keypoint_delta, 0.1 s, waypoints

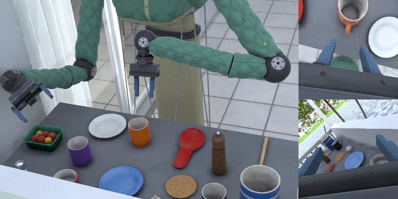R -491 876 1262, 60 7 -79, -75 39 -54, 110. L -130 998 1462, -12 92 -38, -95 0 32, 50. Camera 1154, -6 57 82, 99 11 0

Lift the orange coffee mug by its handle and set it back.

R500500501500499499500499499 L499494499502502503502502503
